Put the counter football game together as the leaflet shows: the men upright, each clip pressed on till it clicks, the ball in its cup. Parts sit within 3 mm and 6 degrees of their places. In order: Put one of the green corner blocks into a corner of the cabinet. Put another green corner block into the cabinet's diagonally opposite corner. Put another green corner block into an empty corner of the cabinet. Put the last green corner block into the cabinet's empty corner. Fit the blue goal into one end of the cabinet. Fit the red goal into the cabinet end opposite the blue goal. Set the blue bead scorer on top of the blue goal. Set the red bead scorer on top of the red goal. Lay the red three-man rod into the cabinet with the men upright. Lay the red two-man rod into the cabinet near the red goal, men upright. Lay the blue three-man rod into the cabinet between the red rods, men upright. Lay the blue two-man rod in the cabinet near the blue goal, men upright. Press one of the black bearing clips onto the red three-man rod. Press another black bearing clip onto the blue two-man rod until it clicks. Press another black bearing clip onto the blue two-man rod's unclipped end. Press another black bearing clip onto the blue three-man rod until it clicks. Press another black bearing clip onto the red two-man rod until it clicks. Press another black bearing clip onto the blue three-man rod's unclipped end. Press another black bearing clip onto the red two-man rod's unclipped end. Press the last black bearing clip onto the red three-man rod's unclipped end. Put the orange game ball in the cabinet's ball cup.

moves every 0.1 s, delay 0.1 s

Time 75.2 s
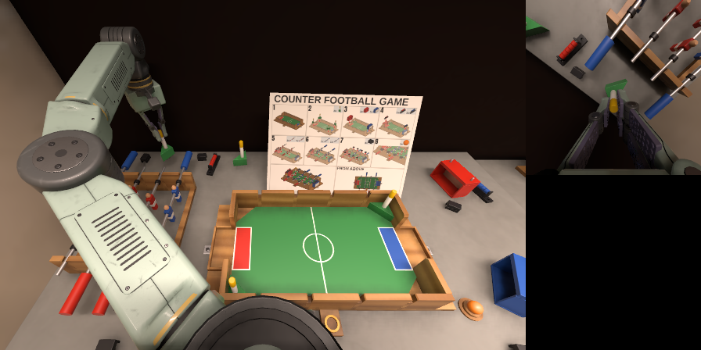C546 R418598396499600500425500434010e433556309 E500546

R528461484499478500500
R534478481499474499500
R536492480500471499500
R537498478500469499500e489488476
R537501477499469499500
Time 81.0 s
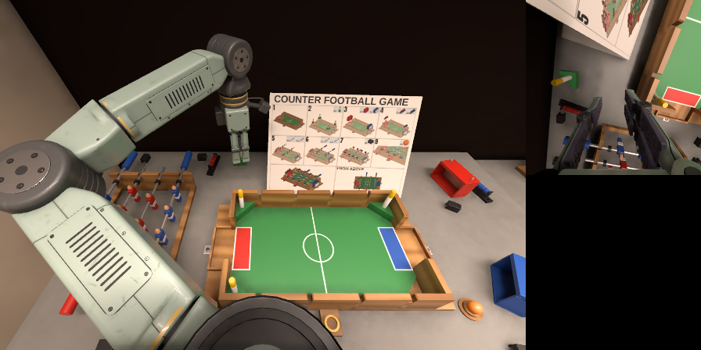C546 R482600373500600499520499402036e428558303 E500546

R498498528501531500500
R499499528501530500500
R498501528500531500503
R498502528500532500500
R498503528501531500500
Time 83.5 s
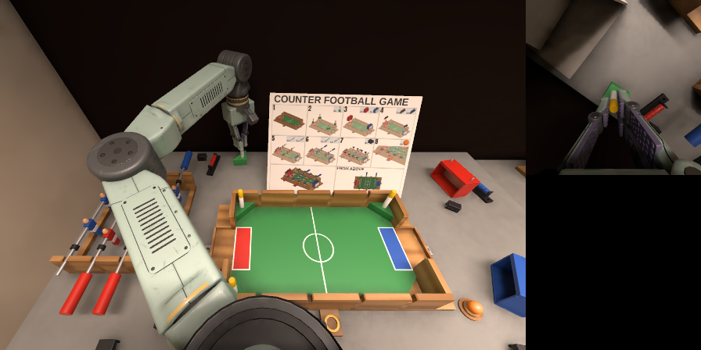C546 R480616402500600500422500437011e442567321 E500546

hold
hold
hold
hold
R500486499
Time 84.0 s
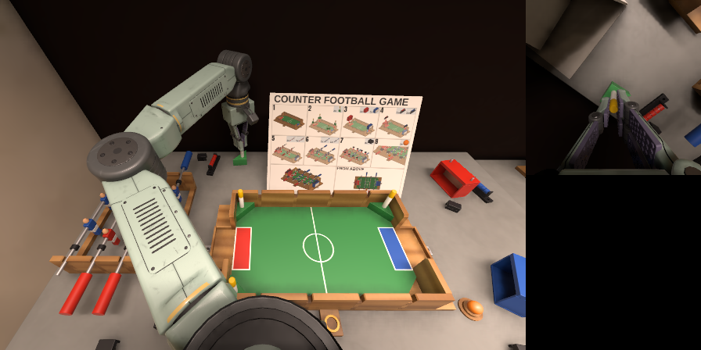C546 R480616402500600500422500437010e442567321 E500546

R500471498
R500455491
R501449481
R502456467500501500500e486471478
R504473454e478473469
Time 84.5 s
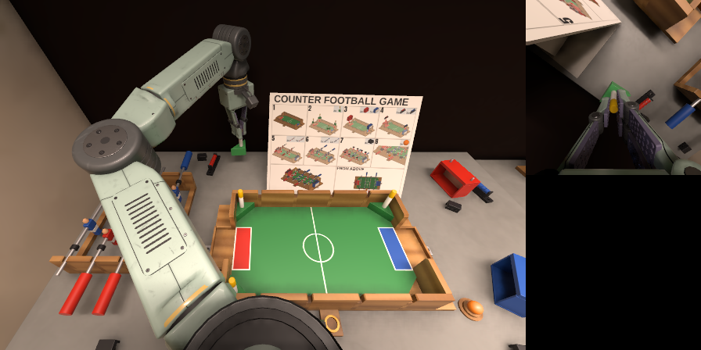C546 R480599398500600500422500437010e442558318 E500546

R512488445499501500500e476483467
R523497441e479491471
R532501443498502499500
R540501445498502499500
R544500448499502499500
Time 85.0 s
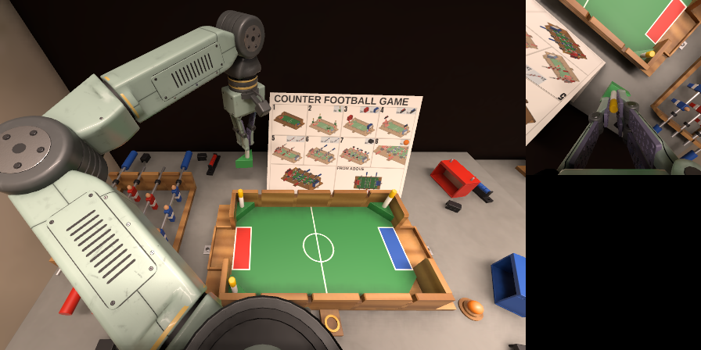C546 R489591370499600501421500439010e431549303 E500546

R546500451499502500500e504497504
R549501452e509497510
R550501455499502499500e515492513
R550500457499502499500
R552500457499502499500
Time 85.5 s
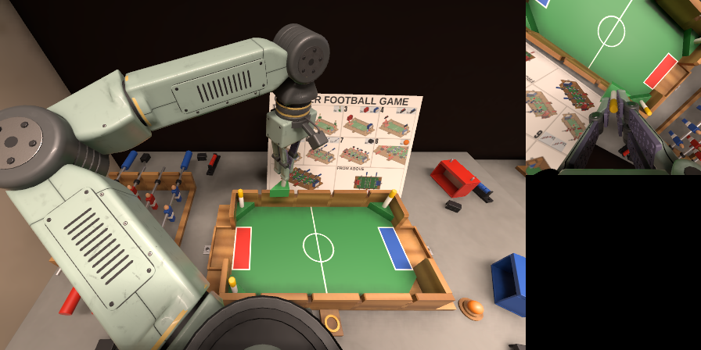C546 R514591343499600501419500442010e434545305 E500546

R554501456499502499500e532497530
R553501458e538506537
R553501460499502499500e545505537
R553500460e552502534
R556500459499502499500e562506535
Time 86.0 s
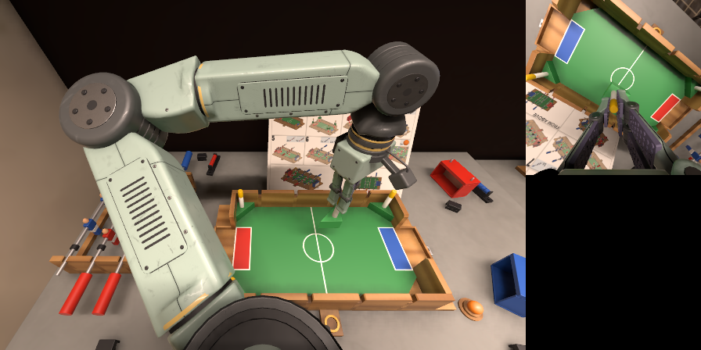C546 R542591321499600501417500444010e453542320 E500546

R555501460e565502527
R555503461500502499500e570505523
R552507463500502499500e567505516
R544517468e556504509
R534526476500501499500
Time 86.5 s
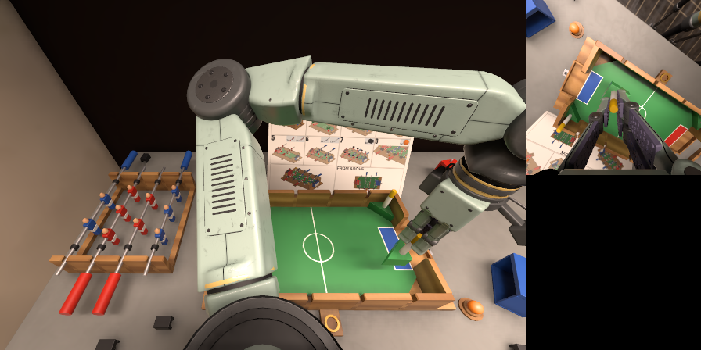C546 R571592300499600500415499447010e488544334 E500546

R519528487
R509526494
R502516499499500499500
R500506500
hold
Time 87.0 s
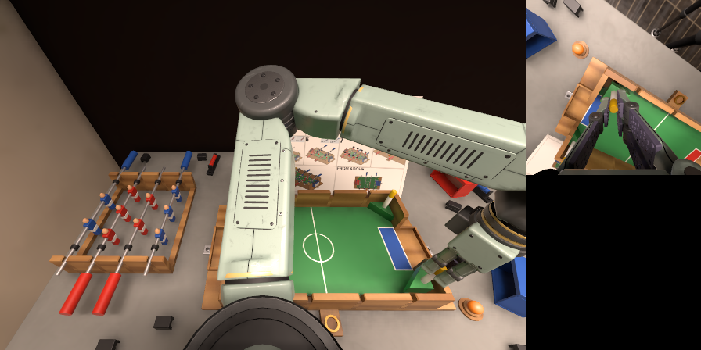C546 R581605293500600500415500448010e501547335 E500546

hold
R504505497500499500500
R507510494500498500500e512510503
R508512493500498500500e516519506
R507512494e513517505
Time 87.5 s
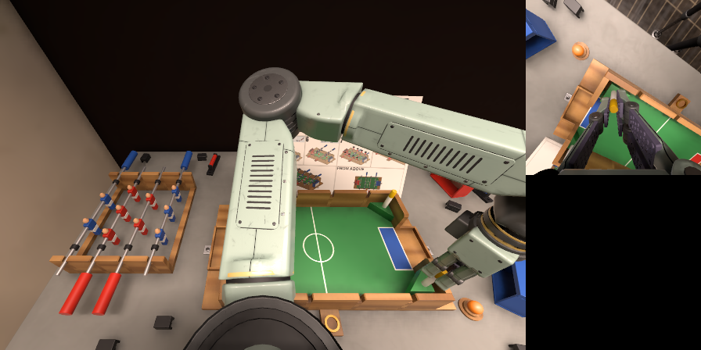C546 R582607292500600500415500447010e503548336 E500546

R504512497500499499500
R502512498
R501508499
hold
hold
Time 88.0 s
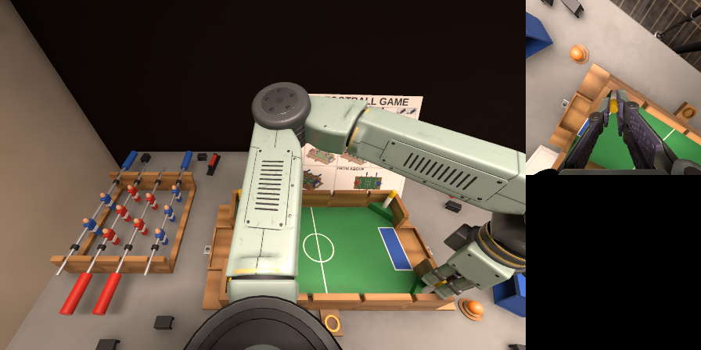C546 R584613290500600500416500446010e507554337 E500546

R501502500500500500520
hold
hold
hold
hold
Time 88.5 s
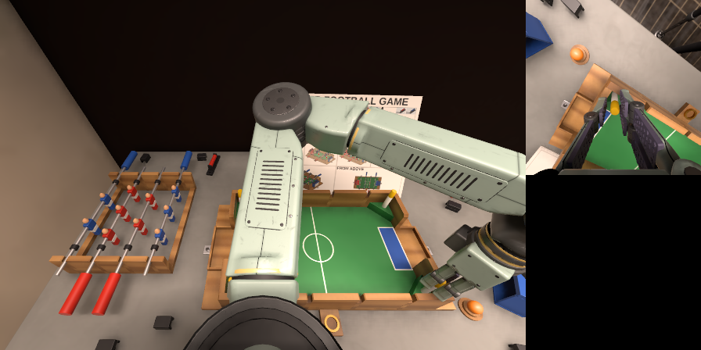C546 R584613290500600500416500446025e507554337 E500546

hold
hold
hold
R500488500
R502477499500499500509
R511475498500497500500
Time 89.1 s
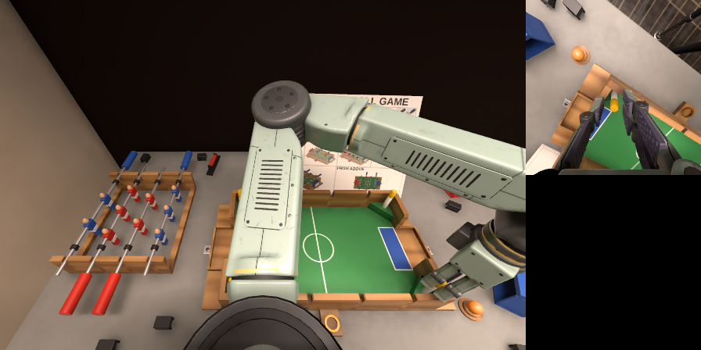C546 R584610290501600500416501445030e507553337 E500546

R523479495500495500528
R539489492500492500500
R551499491500490500537
R558504493500488500500
R560506497500487500540
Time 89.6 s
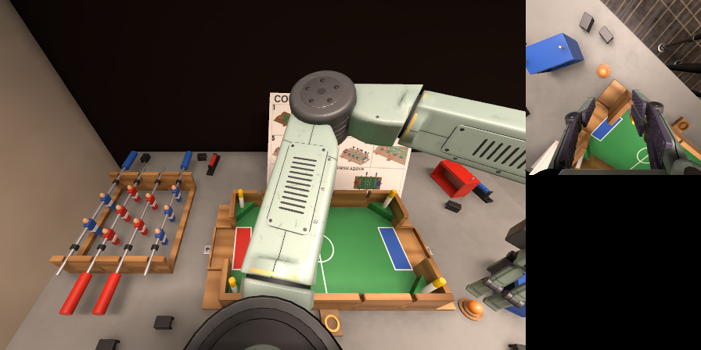C546 R603603287500600500424500435063e522547332 E500546

R560507504500487499500
R560508509500487499540
R556510513501487499500
R550513515501489499526
R534515512501493499500
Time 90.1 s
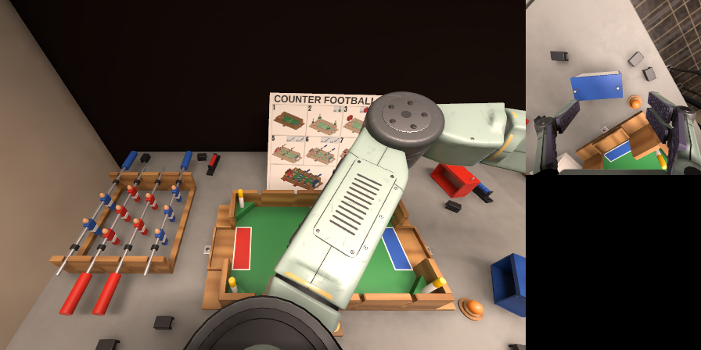C546 R634607290499600500442499418107e547550321 E500546

R519516507500496499500
R508511503
R502504501501499499500
hold
hold
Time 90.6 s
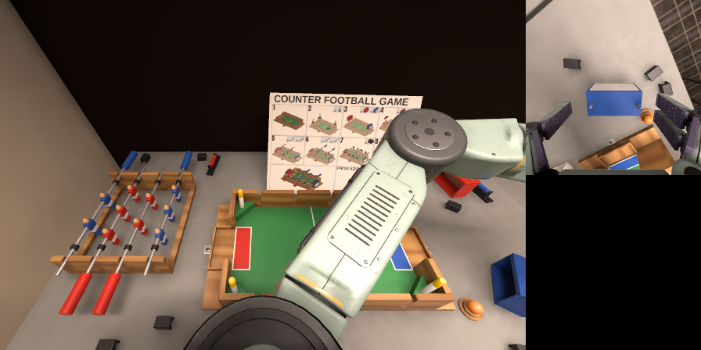C546 R641613293499600500447500415120e555555317 E500546

R499508501
R499516501500499500500
R499521501
R499522501
R500520500
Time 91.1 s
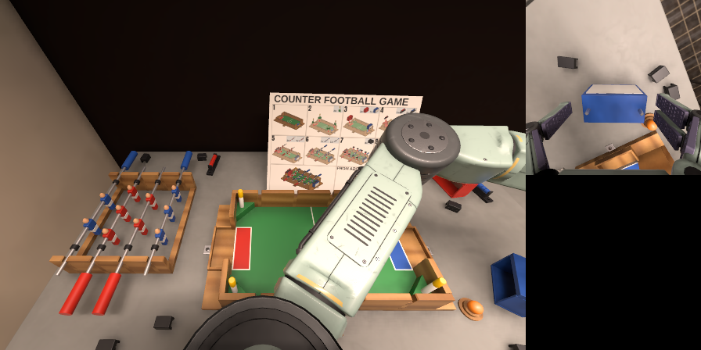C546 R641619293499600500448500415120e555557319 E500546

R500516499
R500510499
hold
hold
R500499500500500500460
R500500500500500500460
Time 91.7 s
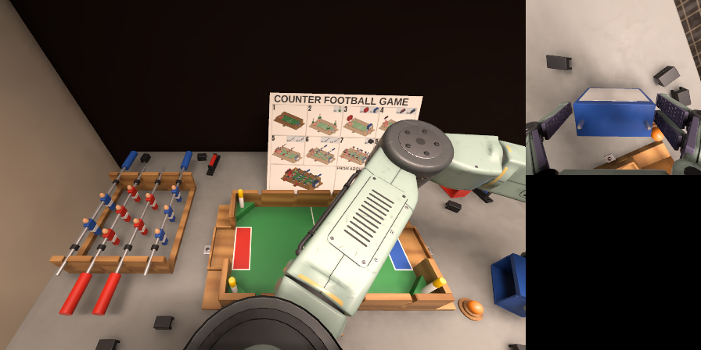C546 R641625293500600500448500415120e555560319 E500546

R500500500500500500460
R500500500500500500460
R500500501500500500460
R500500501500500500460
R500500500500500500490
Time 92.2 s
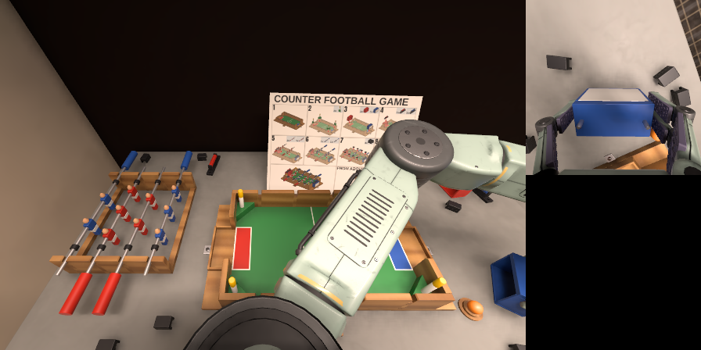C546 R641625293500600500448500415102e555560319 E500546

R500500500500500500490
R500500500500500500490
hold
hold
hold
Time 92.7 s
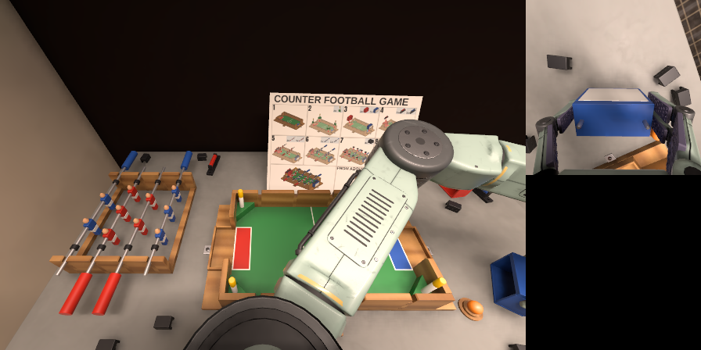C546 R641625293500600500448500415101e555560319 E500546

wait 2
R495491502500498500500
R489481506500496500500
R477473514500492500500
R465471520499487500500
R456470525499484500500
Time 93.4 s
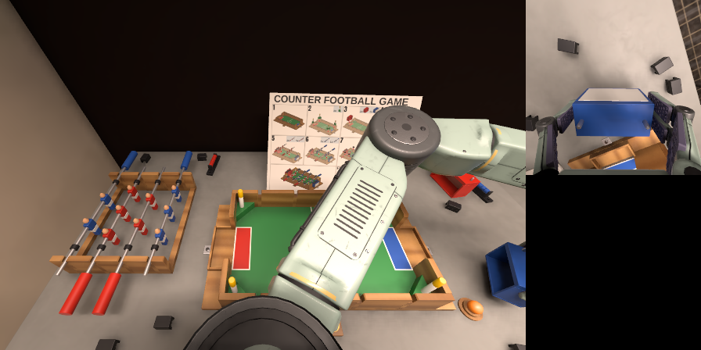C546 R634617297500600500456501410101e549556322 E500546

R453473526500484501500
R452475527500483501500e453493519
R452476527500483501500e453500518
R453480527500483501500
R459486523500485502500
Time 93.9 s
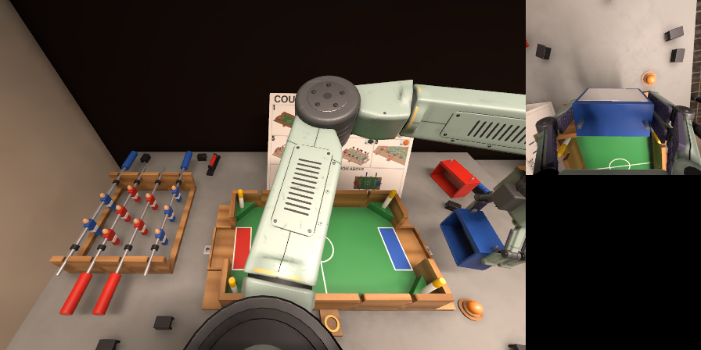C546 R609603311501600500485500401101e523549333 E500546

R470495517499489501500
R482503510499494501500
R491504506500497501500
hold
hold
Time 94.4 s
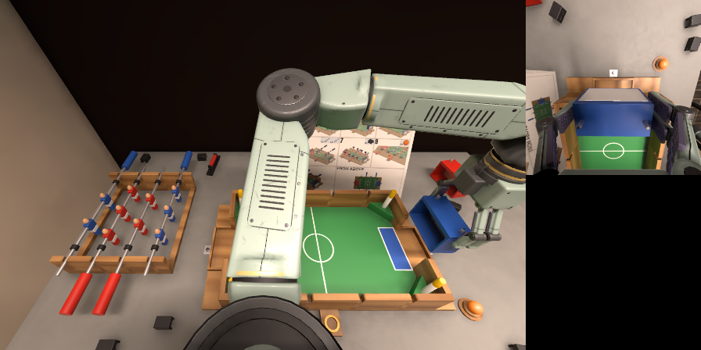C546 R597602318499600500500500400101e509547335 E500546

hold
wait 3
R500507500
R500515500
R500522500500499500500
R500525499
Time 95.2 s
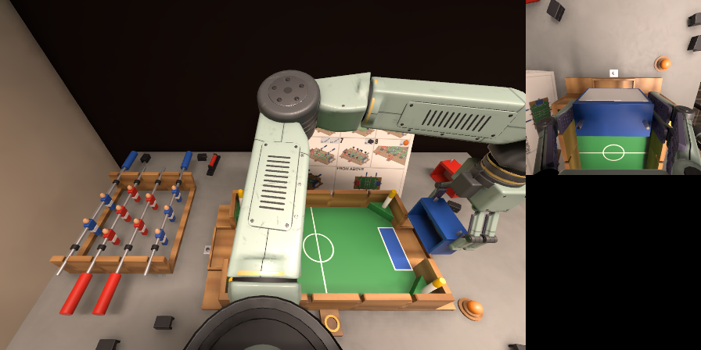C546 R597605318499600500500500400101e509549336 E500546

R500525499
R500525500
R500522500
R500516500
R500513500
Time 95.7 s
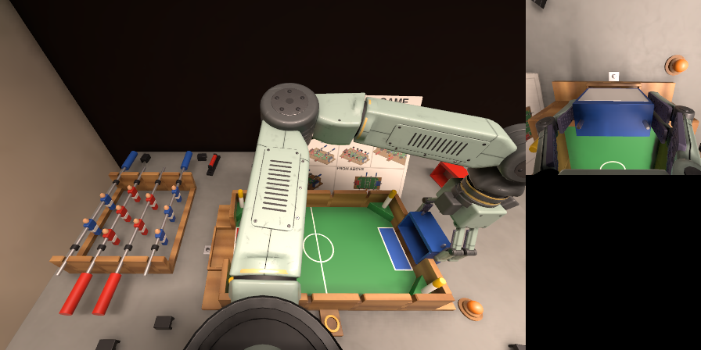C546 R597618318499600500501500400101e509554337 E500546

R500512500
hold
R500501500
hold
hold
R500502500500500500517
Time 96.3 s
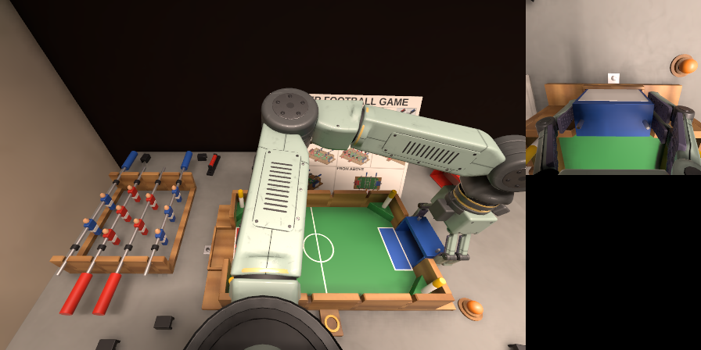C546 R597622318499600500501500400101e510556338 E500546

hold
hold
hold
hold
R500499501
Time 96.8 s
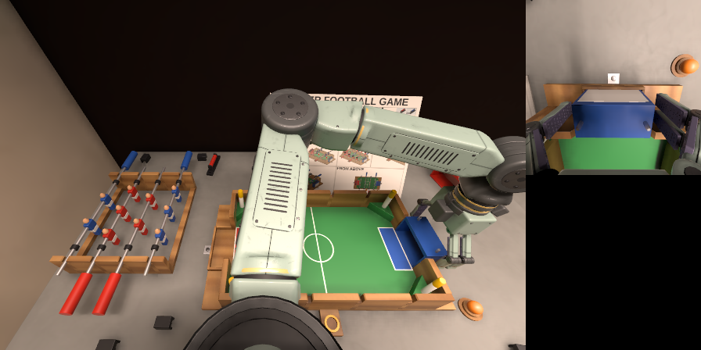C546 R597623318499600500501500400118e510557338 E500546

hold
hold
hold
R500490500
R500479500
R500475500
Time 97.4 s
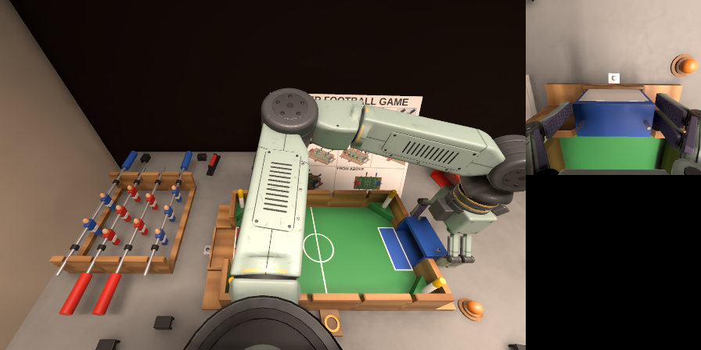C546 R597621318499600500501500400118e509556338 E500546

R500480500
R500488500
hold
hold
hold
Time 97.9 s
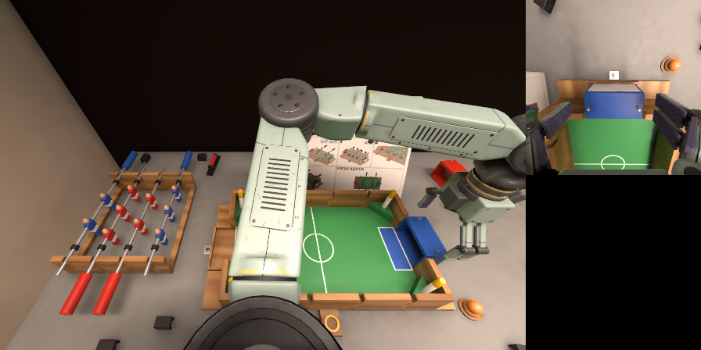C546 R597612318499600500501500400118e509552337 E500546

B500499500
B500495500
B500488500
B500482500
B500476500
B500471500
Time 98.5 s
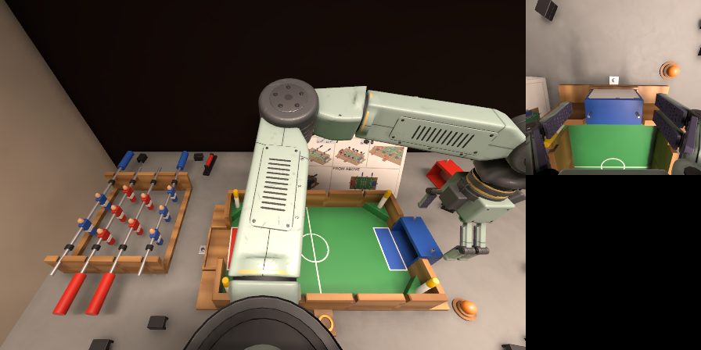C546 R597613318499600500501500400118e509552337 E500546

B500467500
B500464500
B500461500
B500459500
B500458500
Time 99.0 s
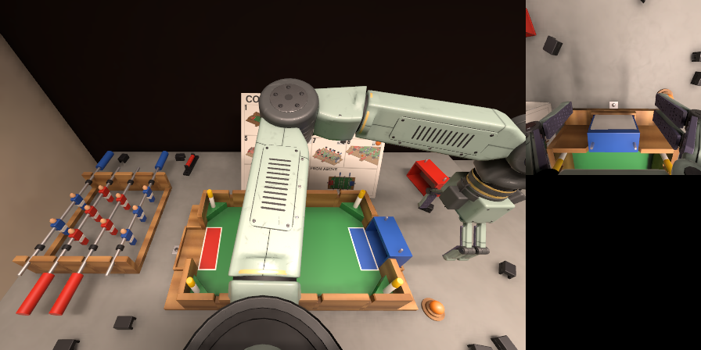C546 R597613318499600500501500400118e509552337 E500546

B500458500
B500460500
B500462500
B500465500
B500468500
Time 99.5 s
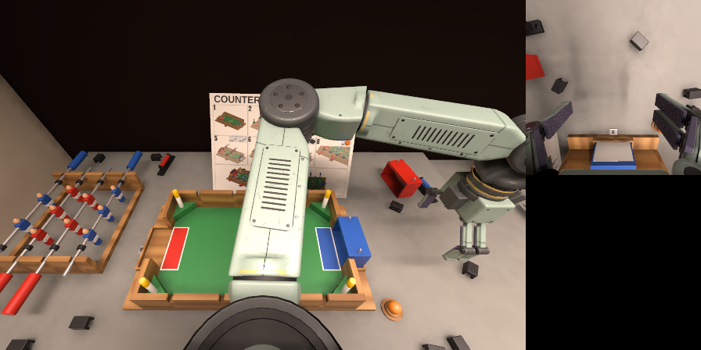C546 R597613318499600500501500400118e509552337 E500546

B500472500
B500477500
B499483500
B499489500
hold
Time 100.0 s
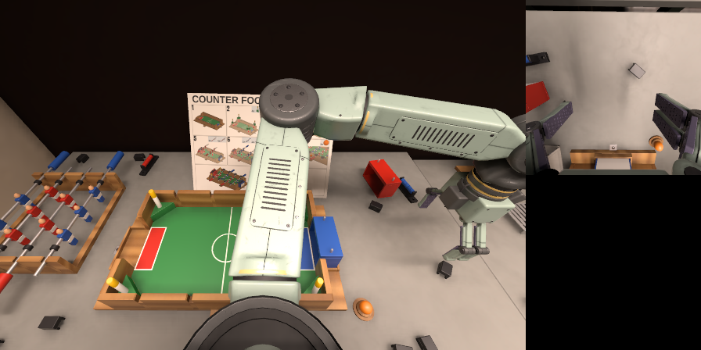C546 R597613318499600500501500400118e509552337 E500546

hold
R499500500
hold
hold
hold
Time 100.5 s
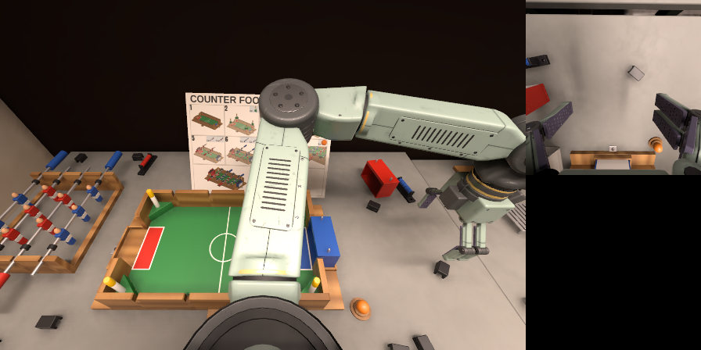C546 R597613318499600500501500400118e509552337 E500546

R499499511500499500500
R498498524500498500500
R497497539500497500500
R497496549500496500500
R497496556500496500500
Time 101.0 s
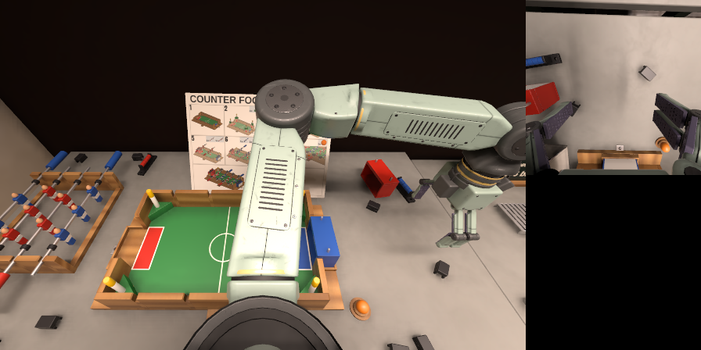C546 R596612327499600500503500400118e507553337 E500546

R497496557500496500500
R496495559501495499500
R496496558501495499500
R496499557501496500500
R497503550501496500500
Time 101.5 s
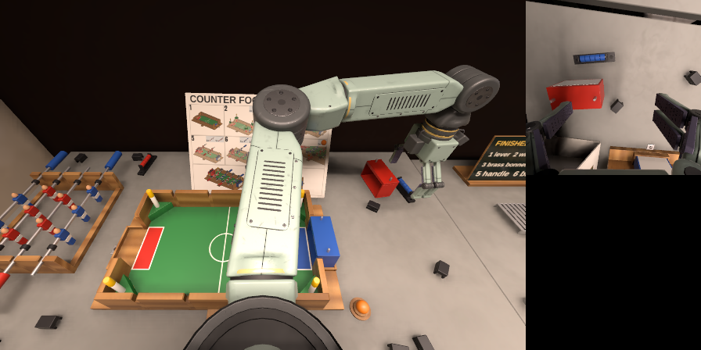C546 R594609355500600499511499401118e506555338 E500546

R498508537
R499511522501499500500
R500508509501499500500
hold
hold
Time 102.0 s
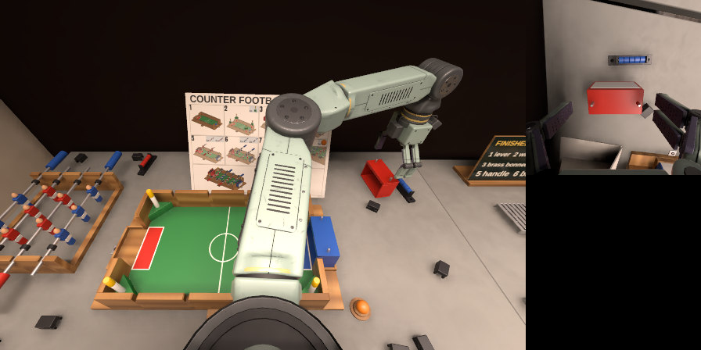C546 R593613375500600499516499401118e511559338 E500546

R500499500
R501501500
R501508498
R501515497
R501520498
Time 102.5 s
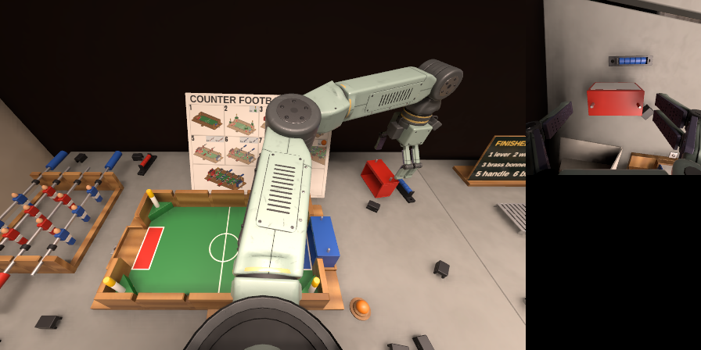C546 R593614375500600500516500401118e511559339 E500546

R501522499
R500520500
R500516500
R500510500
hold
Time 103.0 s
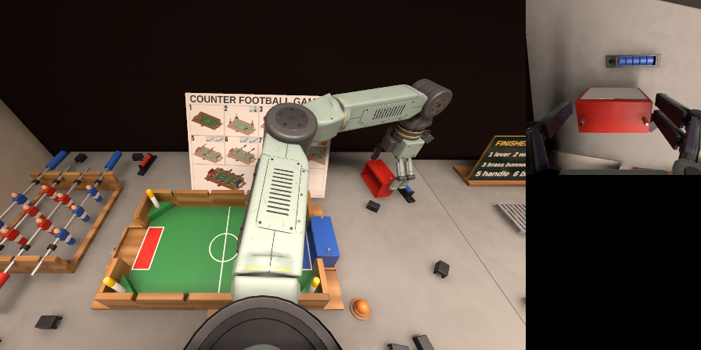C546 R594624374500600500516500401118e510564340 E500546

hold
R499499500500500500460
R500499500500500500460
R500500500500500500460
R500500500500500500460
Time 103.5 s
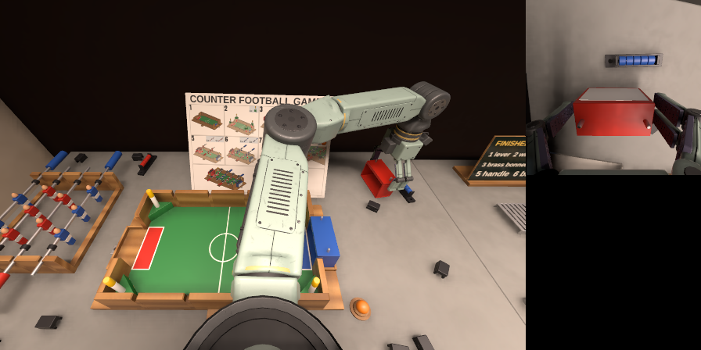C546 R594625374500600500516500401111e510564340 E500546

R500500500500500500460
R500500500500500500490
R500500500500500500490
R500500500500500500490
hold
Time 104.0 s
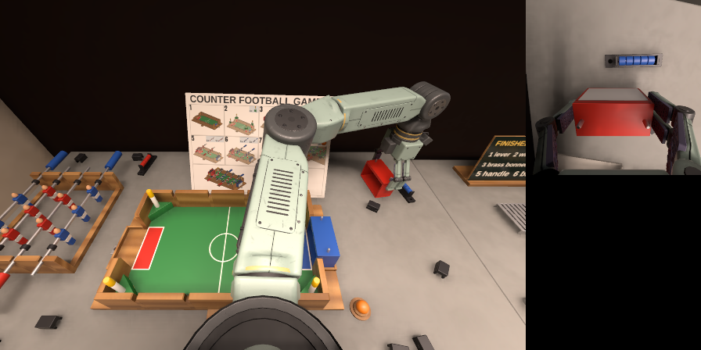C546 R594625374500600500516500401101e510564340 E500546

hold
R500487500
R499472500
R495455498500498500500
R490444496500495500500
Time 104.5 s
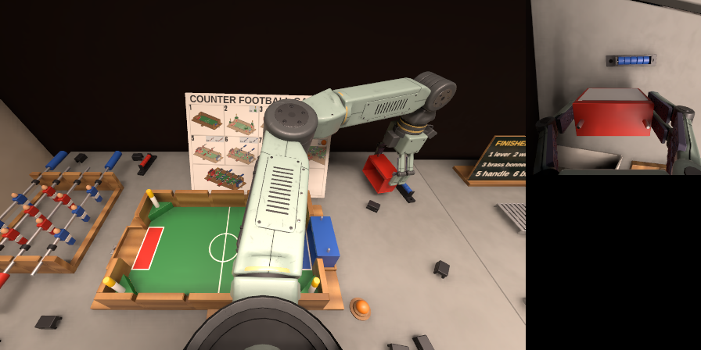C546 R593617374500600500517500401101e510562339 E500546

R481441492500491500500
R471448488500486500500
R457465484500480500500
R446481480499475501500
R441494478498472501500
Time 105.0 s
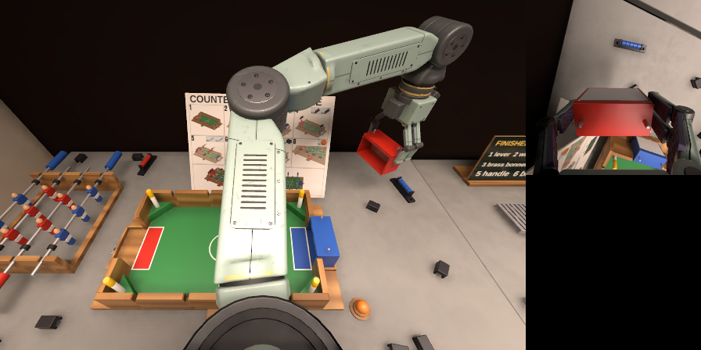C546 R577592368501600501542501409101e497547335 E500546

R438500476498470501500e437497487
R438501476499470500500e437506485
R437501477499470500500e438503478
R436500478499470501500e441496470
R436500478499470501500
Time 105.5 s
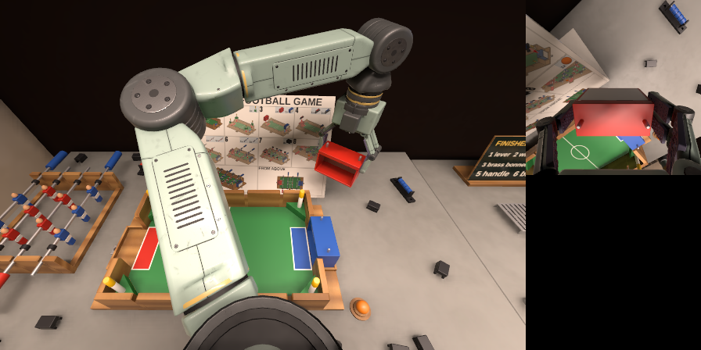C546 R545591356501600501583500444101e463544326 E500546

R437501479499470500500
R437501479499470500500
R437500479499470500500
R437500480499471500500
R436501481499471501500
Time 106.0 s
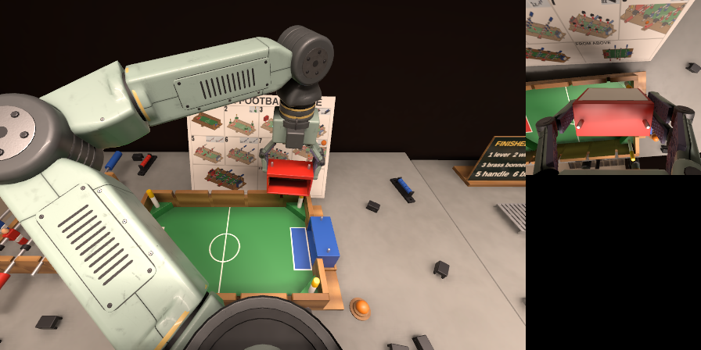C546 R511591344501600501600499496101e434542303 E500546

R436501481498470501500
R437500481499470500500
R437500482500470500500e478508440
R437501483499471500500
R437501484499471500500
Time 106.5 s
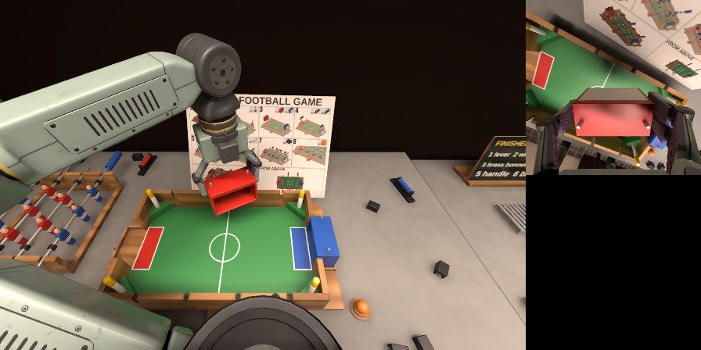C546 R477591334501600501587499549101e418543270 E500546

R435500483500470501500
R435500483500470501500
R436500485499471501500
R436500485499471501500
R436501486500471501500
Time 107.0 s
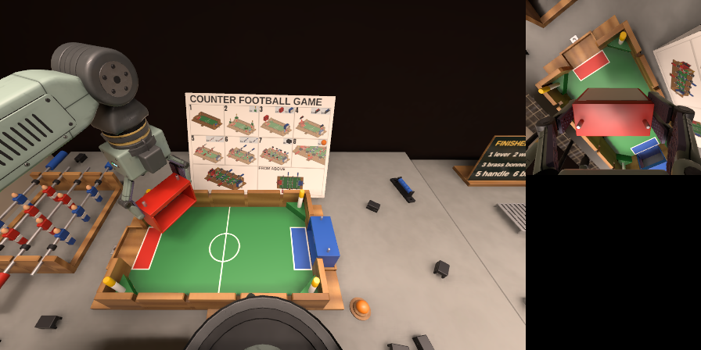C546 R442591325501600500548500588101e415546242 E500546

R437503486500472500500
R442509488500474500500
R452517490500478501500
R468522493500486501500e498511492
R485522497500493501500e496513496
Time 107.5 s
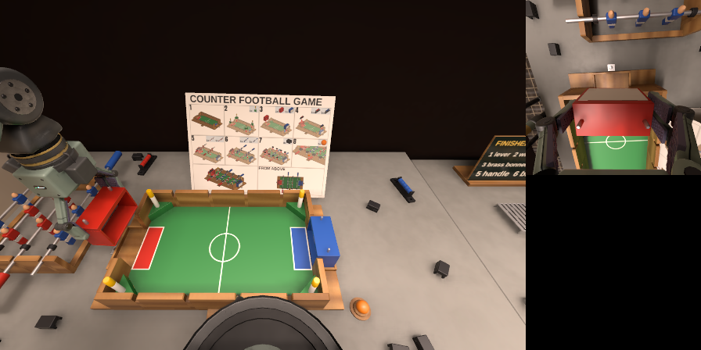C546 R413596318501600500503500600101e417548229 E500546

R494514500e497509499
R499506501e499502500
hold
hold
hold
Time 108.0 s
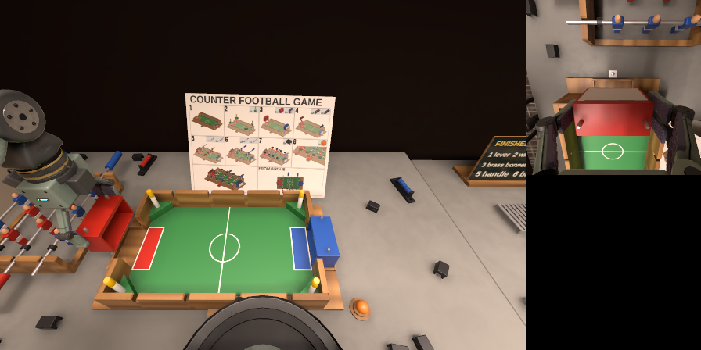C546 R410602318500600500500500600101e416552228 E500546

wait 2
R501507499500501500500
R502514499
R501521499
R500524500
R500526500
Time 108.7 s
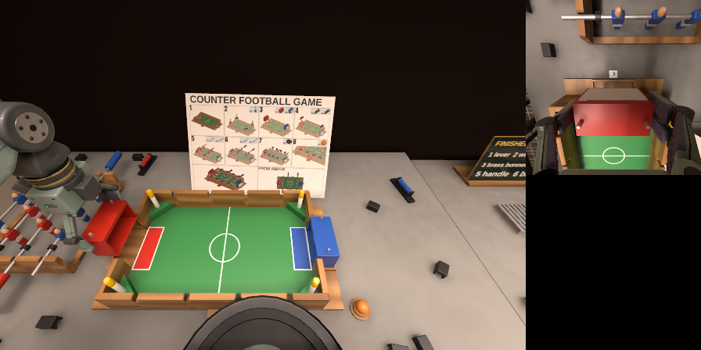C546 R411606318500600500501500600101e415554228 E500546

R500525500
R500521500
R500516500
R500513500
R500511499
